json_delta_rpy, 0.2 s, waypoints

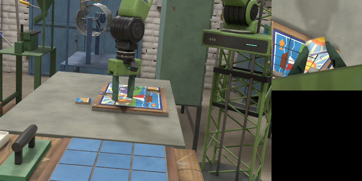R 893 7 42, 0 1 -100, 98 -19 0, 54. Base. Camera 1869 878 391, -75 -62 -24, -65 75 8

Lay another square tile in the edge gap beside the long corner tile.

{"arm": {"position": {"x": -29.4, "y": -48.0, "z": -1.3}, "rotation": {"roll": -0.6, "pitch": 0.5, "yaw": 16.4}, "grip": 0.41}, "base": {"forward": 0.1, "left": 0.0, "turn_left": 0.0}}
